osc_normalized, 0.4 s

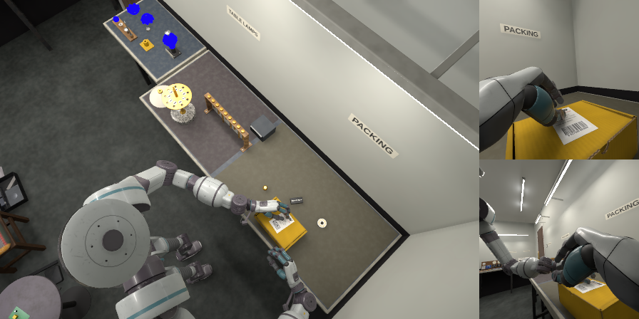R 480 -246 199, -33 87 -37, 48 49 73, 21, tips 22 37 153, 30 78 155, 6 78 154. L 646 -104 113, 46 -61 -64, -79 4 -61, 15, tips 21 -41 153, 30 -76 155, 6 -77 154. Base. Camera 342 -249 1711, 15 32 -94, 88 -47 -2

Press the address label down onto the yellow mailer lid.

[0.001, 0.001, 0.004, 0.000, 0.000, 0.000, 0.65, 0.000, 0.000, 0.000, 0.000, 0.000, 0.000, 0.000, 0.000, 0.000, 0.090, 0.021, 0.007, 0.000, 0.000, 0.000, 0.60, 0.004, 0.006, 0.000, 0.000, 0.000, 0.000, 0.000, 0.000, 0.000, 0.000, 0.000, 0.000]
